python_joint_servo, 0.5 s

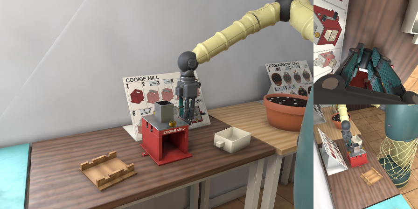R joints 124 33 49 113 110 62 171, 673 -115 120, 0 -1 -100, -96 29 -1, 20. Torso joints 583. Base. Camera 57 620 469, 71 -64 -30, -67 -74 -1
arm.servo_j([2.170, 0.584, 0.854, 1.977, 1.922, 1.088, 2.986])
arm.gripper.move(0.020)
torso.move(0.583)
base.move(0.000, 0.000, 0.000)

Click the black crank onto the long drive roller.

arm.servo_j([2.161, 0.557, 0.866, 1.959, 1.936, 1.085, 2.992])
arm.gripper.move(0.000)
